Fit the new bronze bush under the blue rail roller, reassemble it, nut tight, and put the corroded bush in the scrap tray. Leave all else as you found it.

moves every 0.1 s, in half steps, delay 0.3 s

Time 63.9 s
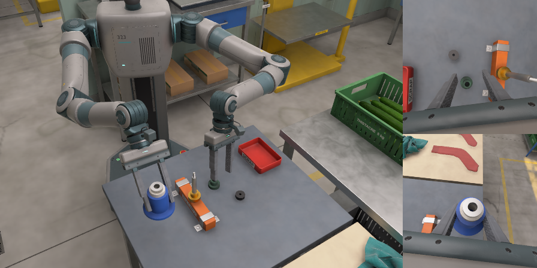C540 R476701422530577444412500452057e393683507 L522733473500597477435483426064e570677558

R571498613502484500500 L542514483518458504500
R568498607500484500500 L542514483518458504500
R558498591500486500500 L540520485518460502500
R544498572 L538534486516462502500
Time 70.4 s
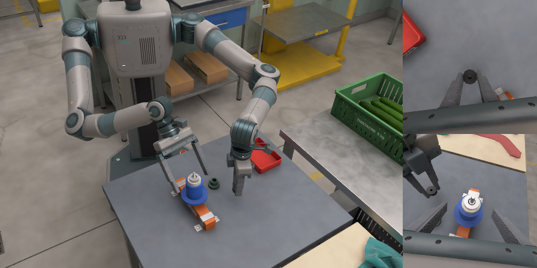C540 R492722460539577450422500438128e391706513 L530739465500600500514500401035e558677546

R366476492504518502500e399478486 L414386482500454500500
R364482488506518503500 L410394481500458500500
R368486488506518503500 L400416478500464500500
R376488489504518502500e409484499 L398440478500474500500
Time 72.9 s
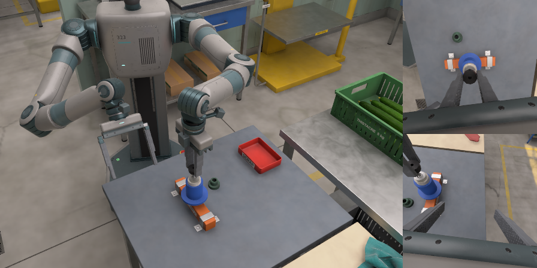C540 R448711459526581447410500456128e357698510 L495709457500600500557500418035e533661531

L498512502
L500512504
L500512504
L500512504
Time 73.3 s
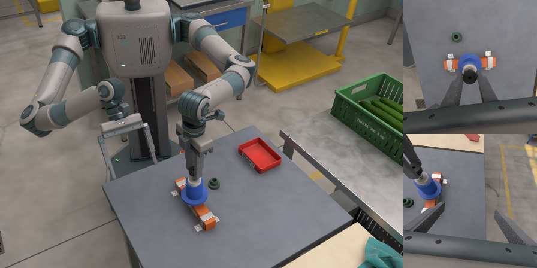C540 R448711459526581447410500456128e357698510 L495711457500600500557500418035e533662531

L500512502
L500512502
L500498504500500500500
hold
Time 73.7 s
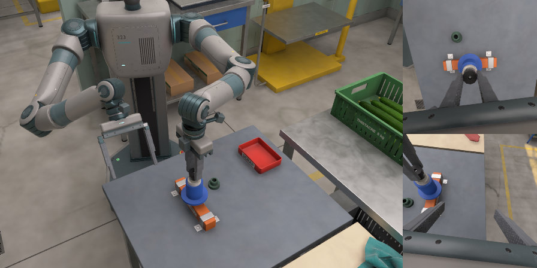C540 R448711459526581447410500456128e357698510 L495714457500600499557500418035e534663532

hold
hold
hold
hold
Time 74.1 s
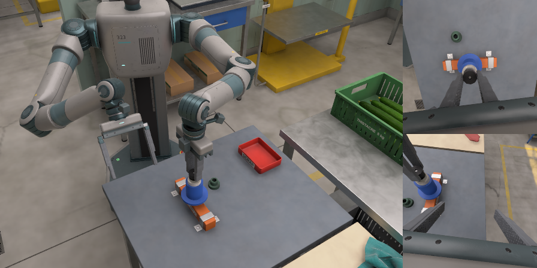C540 R448712459526581447410500456128e357698510 L495714457500600499557500418035e534663532

L500498504502508500500
L500498504502546500500
L500498504502592500500
L500498504500626500500
L500500504500640500500
L500500504502642500500
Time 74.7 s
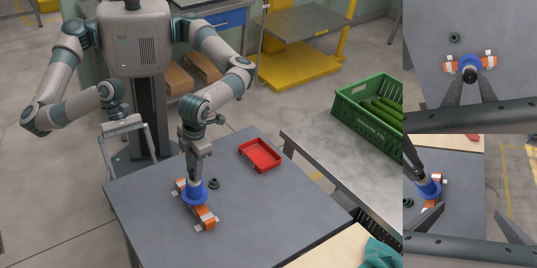C540 R448711459526581447410500456128e357698510 L495714457500600500539500408035e534663532

L500500504502640500500
L500500504500638500500
L500500504502638500500
L500500504502638500500
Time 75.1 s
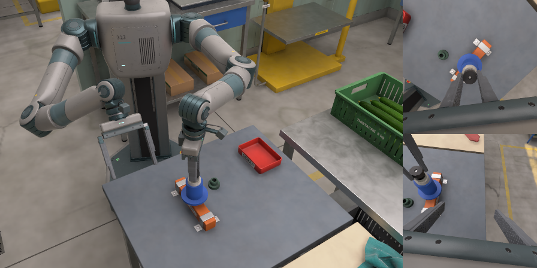C540 R448711459526581447410500456128e357698510 L495714457500600500460500408035e534662532

L500500504502638500500
L500500504502638500500
L500500504502638500500
L500500504502638500500
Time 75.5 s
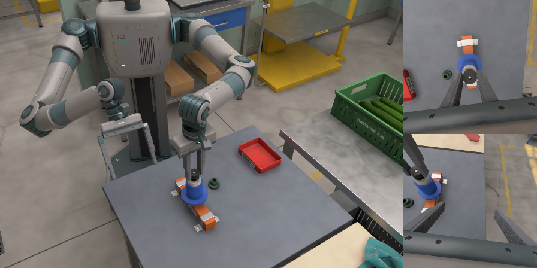C540 R448711459526581447410500456128e357698510 L495714457500600500404500473035e533662532

L500500504500638500500
L500500504500638500500
L500500504502638500500
L502500504502638500500
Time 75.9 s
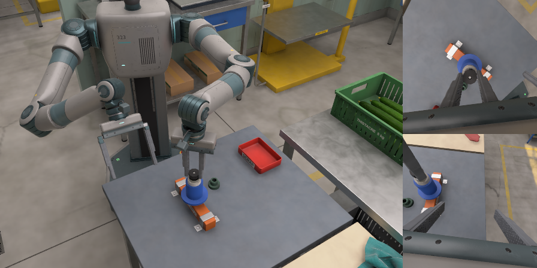C540 R448711459526581447410500456128e357698510 L495714457500600501413500550035e533661532

L502500504502638500500
L502500504502638500500
L502500504502638500500
L502500504502638500500
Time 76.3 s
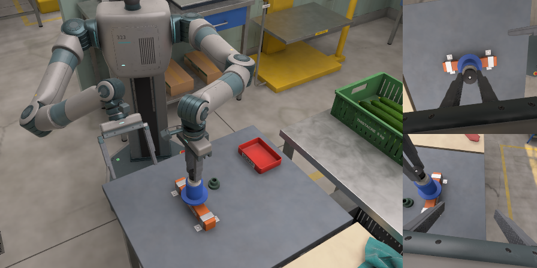C540 R448711459526581447410500456128e357698510 L495714457501600501474500597035e533661532

L502500504502638500500
L502500504502638500500
L500500504502638500500
L500500504502638500500
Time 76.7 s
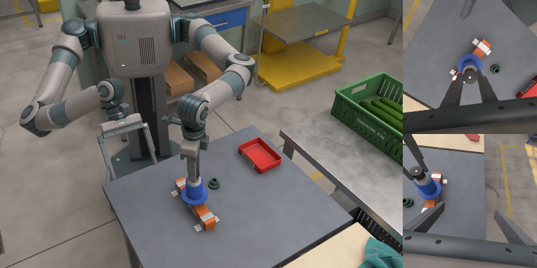C540 R448711459526581447410500456128e357698510 L495714457501600500542500591035e534660532

L500500504502638500500
L500500504502638500500
L500500504502632500500
L500500502502596500500
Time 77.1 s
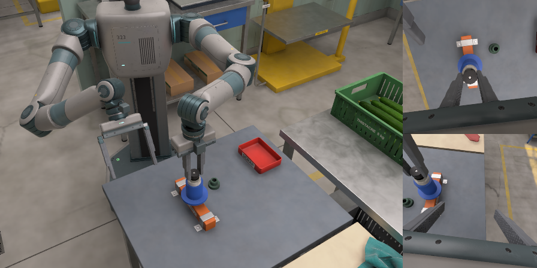C540 R448711459526581447410500456128e357698510 L495714457500600500594500534035e534660532

hold
hold
hold
hold
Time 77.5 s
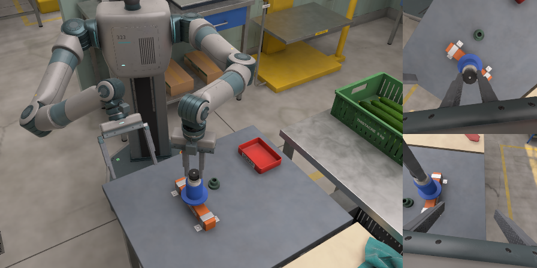C540 R448711459526581447410500456128e357698510 L495714457500600500597500474035e534660532

L500500504500500500500
hold
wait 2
L500498502500500500500
hold
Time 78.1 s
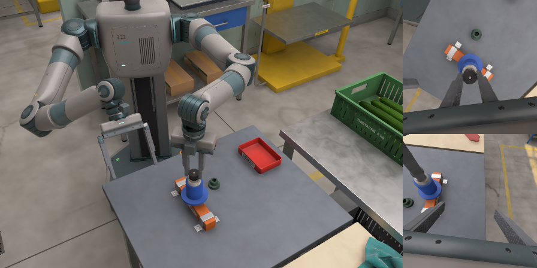C540 R448711459526581447410500456128e357698510 L495714457500600500596500473035e534660532

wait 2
L500498502500494500512
L500500502500482500500
L500500502500442500500
L498500504500402500500
L498498504500372500500
L498496504500360500500
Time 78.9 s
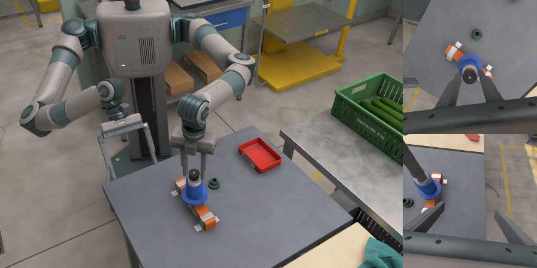C540 R448711459526581447410500456128e357698510 L495714457500600500599500483047e534660532

L500496502500356500500
L500498502500354500500
L500498502500354498500
L500498504500354498500
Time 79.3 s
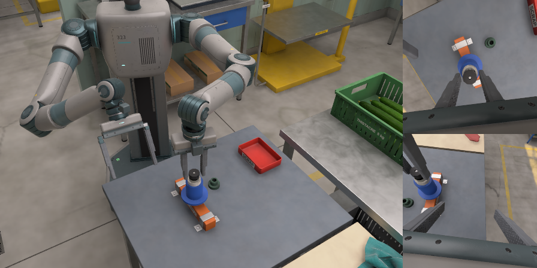C540 R448711459526581447410500456128e357698510 L495714457500600500583500556047e534660532

L500498504500354498500
L500498504498354500500
L500498504498354500500
L500498502498354500500
